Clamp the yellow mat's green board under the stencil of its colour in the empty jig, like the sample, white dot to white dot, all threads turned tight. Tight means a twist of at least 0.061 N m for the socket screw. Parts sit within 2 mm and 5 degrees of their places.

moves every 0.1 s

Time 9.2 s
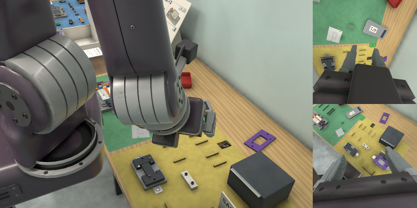C536 R510586354524573564596494472094e477478326 L502617457528595513591470529039e459497437

L531531493511531503500
L533532493510533500500
L533532493509533499500
L531529493510530497500
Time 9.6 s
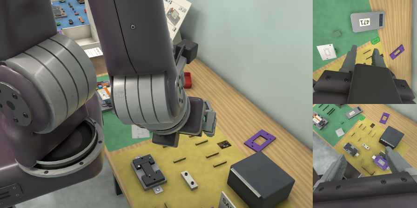C536 R510586354524573564596494472094e477478326 L517632454532594513593471478039e468514435

L529526493511527496500
L526523494511525496500
L526523494511525498500
L527521495511526502500
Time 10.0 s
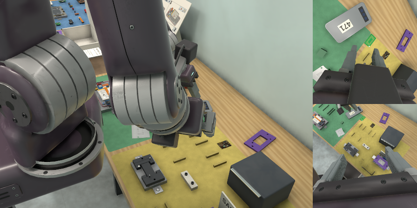C536 R510586354524573564596494472094e477478326 L529644451539591514576477439039e470531432

L527519495512527506500
L526523494511526509500
L524527494509524509500
L516524496507518507500
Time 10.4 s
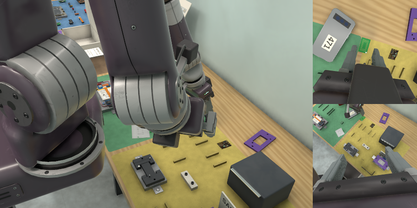C536 R511586354524573564596494472094e477478326 L541655448532594515549497413039e488538432

L509517499504511504500
L504508500501505501500
hold
L499499501
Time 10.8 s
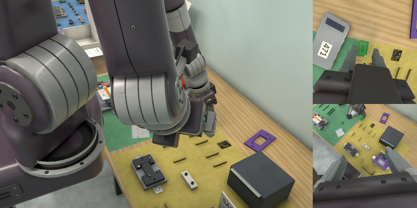C536 R510586354524573564596494472094e477478326 L543658448531594515543500410039e494542432

hold
L499501501500500500500
L500505502
L502510503
